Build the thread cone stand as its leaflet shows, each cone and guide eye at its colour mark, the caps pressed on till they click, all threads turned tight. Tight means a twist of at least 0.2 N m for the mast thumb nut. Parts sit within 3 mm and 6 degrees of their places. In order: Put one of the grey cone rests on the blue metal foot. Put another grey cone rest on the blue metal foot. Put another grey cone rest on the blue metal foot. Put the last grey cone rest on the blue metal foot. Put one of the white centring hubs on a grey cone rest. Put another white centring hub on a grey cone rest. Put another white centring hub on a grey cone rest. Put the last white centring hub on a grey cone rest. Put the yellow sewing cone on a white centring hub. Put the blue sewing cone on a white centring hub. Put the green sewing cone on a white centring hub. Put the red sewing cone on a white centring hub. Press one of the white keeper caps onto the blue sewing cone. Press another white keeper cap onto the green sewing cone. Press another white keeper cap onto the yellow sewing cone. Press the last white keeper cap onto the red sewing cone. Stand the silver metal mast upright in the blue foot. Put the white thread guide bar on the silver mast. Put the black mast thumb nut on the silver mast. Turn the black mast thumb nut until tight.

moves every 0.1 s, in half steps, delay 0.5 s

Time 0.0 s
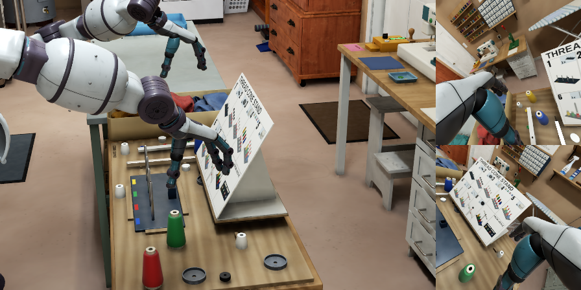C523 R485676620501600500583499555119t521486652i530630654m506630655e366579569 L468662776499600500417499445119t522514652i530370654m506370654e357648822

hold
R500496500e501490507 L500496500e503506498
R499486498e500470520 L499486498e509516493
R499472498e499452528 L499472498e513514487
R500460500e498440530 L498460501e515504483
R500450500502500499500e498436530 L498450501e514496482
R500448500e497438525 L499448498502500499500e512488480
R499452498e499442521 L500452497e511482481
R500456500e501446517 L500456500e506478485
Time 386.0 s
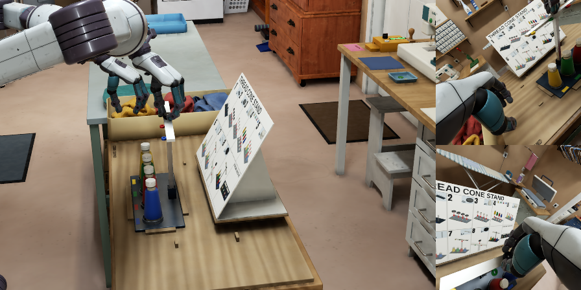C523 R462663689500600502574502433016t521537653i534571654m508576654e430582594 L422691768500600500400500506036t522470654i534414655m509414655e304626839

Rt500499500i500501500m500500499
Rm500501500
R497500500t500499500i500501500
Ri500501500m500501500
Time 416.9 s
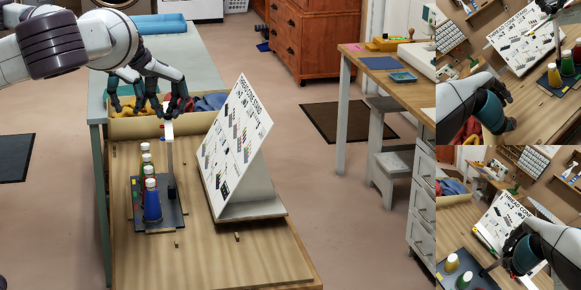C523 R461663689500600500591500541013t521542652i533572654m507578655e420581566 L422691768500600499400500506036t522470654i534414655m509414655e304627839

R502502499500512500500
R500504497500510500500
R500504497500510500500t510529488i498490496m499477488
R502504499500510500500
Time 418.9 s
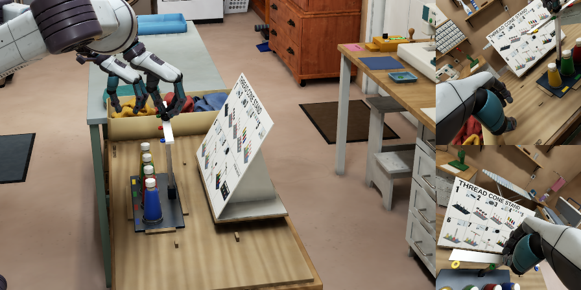C523 R461661690500600500596500474001t522548651i532564651m509575655e424574586 L422691768500600499400500506036t522470654i534414655m509414655e304627839

R503502500500500500500t500501500
hold
hold
R498504501t500504500i500499500m500497499
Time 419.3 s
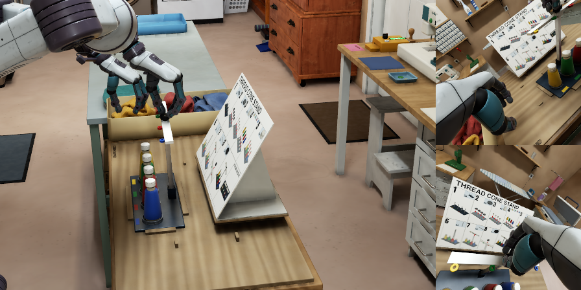C523 R461661689501600500596499473006t522545652i533570654m509574655e424573587 L422691767500600499400500506036t522470654i534414655m509414655e304627839

Rt500505499m500496499
R500500500i500498499m500496498
Rt500506498m500495498
Rt501507497i500498499
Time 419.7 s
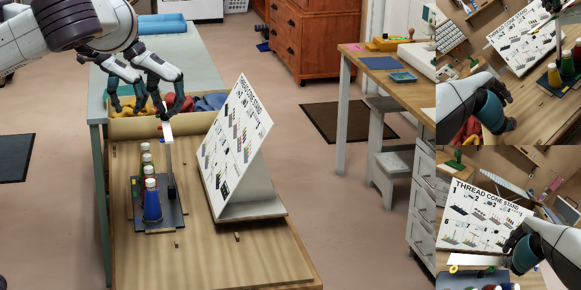C523 R462661689501600500596499473007t522544652i533571654m508572654e424573587 L422691768500600499400500506036t522470654i534414655m509414655e304627839

Rt501508498
Rt501509497m500494497
Rt500506498i500501500m500496498
Rt500496500i500509502m500504499
Rt499487501i501516502m500511500
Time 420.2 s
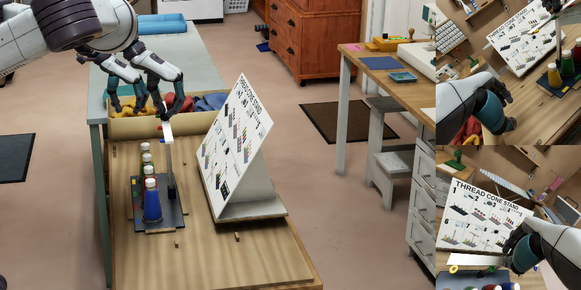C523 R462661689501600500596499473005t522545653i533569653m509572655e424573587 L422691768500600499400500506036t522470654i534414655m509414655e304627839

Rt499484501i501516501m500513500
Rt499484501
Rt500493500
Rt500498500
hold
R500506500500492500500t500501500
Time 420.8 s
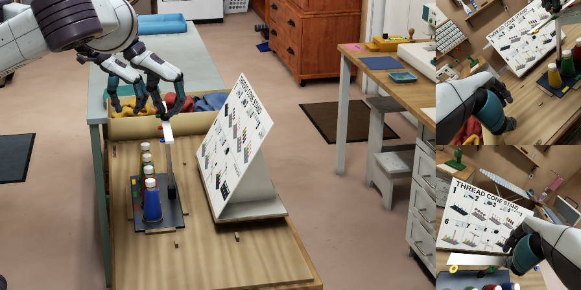C523 R462661689501600500596499473013t522543652i533576654m509576654e424573587 L422691768500600499400500506036t522470654i534414655m509414655e304627839

R498512501498476501500
R497514500498458501500
R500506497500440500500e488520433
R500502497503424500500
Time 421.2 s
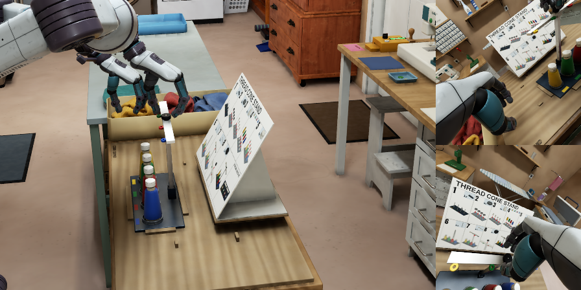C523 R462661689501600500596499473037t521529653i534586654m509586655e424573587 L422691768500600499400500506036t522470654i534414655m509414655e304627839

R500498497503414500500e480536409
R500500497501414502500
R502498499503420500500e480524435
R503500500504428502500e483518452
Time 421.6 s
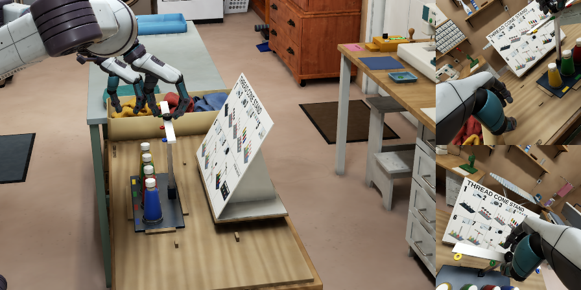C523 R461663690500600499599500489036t521530653i534586654m509586655e424575583 L422691768500600499400500506036t522470654i534414655m509414655e304627839

R503498500504440502500
R503500500503456500500e496520475
R502498499503478500500
hold
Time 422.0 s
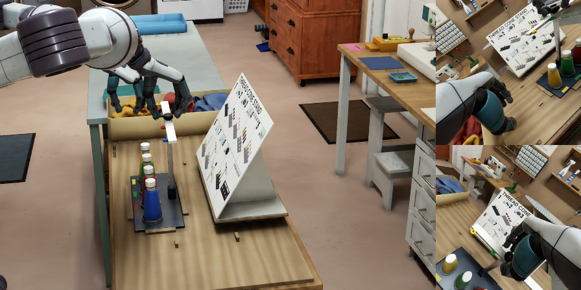C523 R461663689500600498589500545036t521530653i534586654m509586655e421582566 L422691767500600499400500506036t522470654i534414655m509414655e304627839

hold
hold
R502502499
R503502490
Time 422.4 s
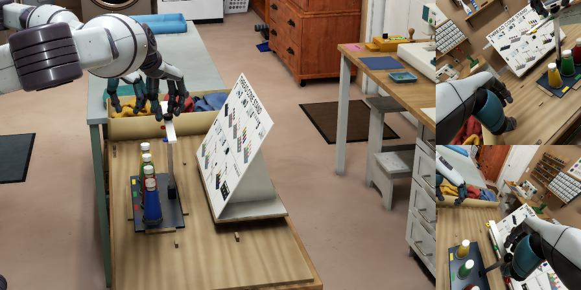C523 R462663689501600499561500579036t521530653i534586654m509586655e418585559 L422691768500600499400500506036t522470654i534414655m509414655e304627839

R503502488
R501502492
R500504497
R500504500
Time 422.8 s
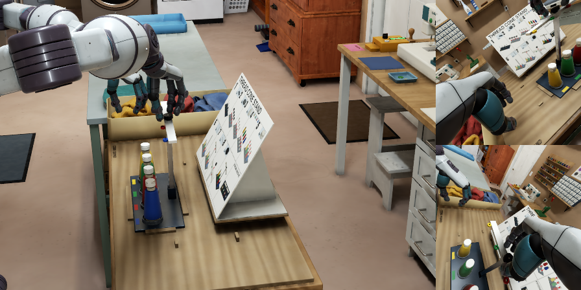C523 R462663689500600500559500581036t521530653i534586654m509586655e418586559 L422691768500600499400500506036t522470654i534414655m509414655e304627839

hold
R500504500
Rt500502500i500499500m500497500
Rt500504500i500497500m500495500
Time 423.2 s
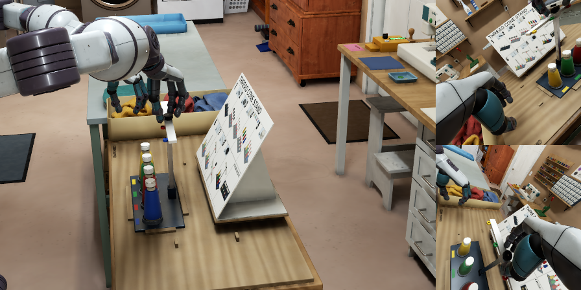C523 R462663687500600500559500581036t521530653i534586654m509586655e418586557 L422691767500600499400500506036t522470654i534414655m509414655e304627839

R500502500t500504500m500495500
Rt500504500i500497500m500495500
Rt500504500i499497500m500495500
Ri499497500m500495500
Rt500503500i500497500m500495500
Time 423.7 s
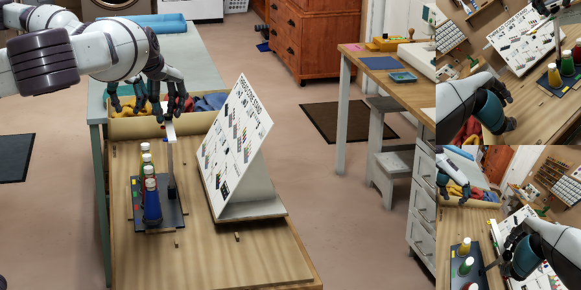C523 R462664688500600500559500581034t521530653i534585654m509585655e418587557 L422691768500600499400500506036t522470654i534414655m509414655e304627839

Rt500499500i500497500m500495500
Ri500497500m500500499
Ri500497500m500501499
Ri500496500
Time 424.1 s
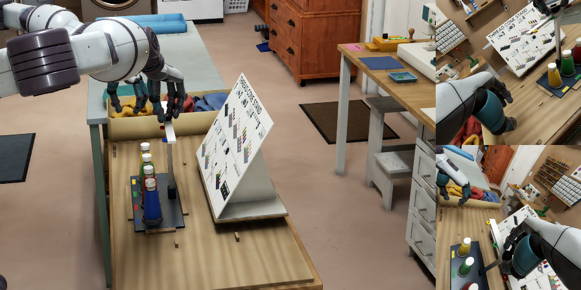C523 R462664688500600500559500581025t521535653i534582654m509578655e418587557 L422691768500600499400500506036t522470654i534414655m509414655e304627839

hold
Ri500496500
Ri500496500
Rt500502500i500501500
Rt500509498i499498499m500497499
